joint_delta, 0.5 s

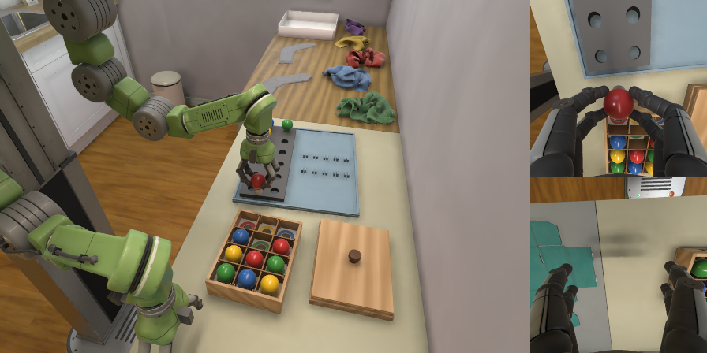R joints 14 -19 66 66 119 150 14, 459 -293 148, 0 0 -100, 0 100 0, 126, tips 18 -74 147, 18 74 147, -18 74 147, -18 -74 147. L joints -2 -5 46 73 116 152 -65, 497 184 128, -1 1 -100, 100 -6 -1, 27, tips 18 21 146, 18 -21 146, -18 -22 146, -18 22 146. Torso joints 813. Base. Camera 679 -495 784, -17 72 -67, 97 23 0

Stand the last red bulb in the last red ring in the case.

R500499501500500500500500 L372539444514510494635485t500492498i500511497m500512496r500489496 B500500500
